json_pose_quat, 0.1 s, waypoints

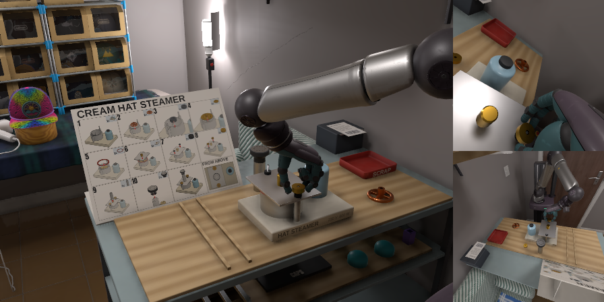R 477 127 129, 0 -1 -100, -21 -98 1, 31, tips 15 24 124, 24 70 126, 6 70 125, -10 41 66, -21 39 60. Base. Camera -161 690 586, 79 -47 -40, -52 -85 -2
{"arm": {"position": [0.477, 0.127, 0.129], "rotation": [0.003, 0.995, -0.104, 0.001], "gripper": 0.031, "thumb": [0.015, 0.024, 0.124], "index": [0.024, 0.070, 0.126], "middle": [0.006, 0.070, 0.125], "ring": [-0.010, 0.041, 0.066], "little": [-0.021, 0.039, 0.060]}, "base": [0.000, 0.000, 0.000]}

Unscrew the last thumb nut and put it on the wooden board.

{"arm": {"position": [0.477, 0.126, 0.128], "rotation": [0.003, 0.995, -0.099, -0.001], "gripper": 0.029, "thumb": [0.015, 0.026, 0.125], "index": [0.024, 0.067, 0.126], "middle": [0.006, 0.067, 0.125], "ring": [-0.010, 0.041, 0.065]}, "base": [0.001, 0.000, 0.000]}
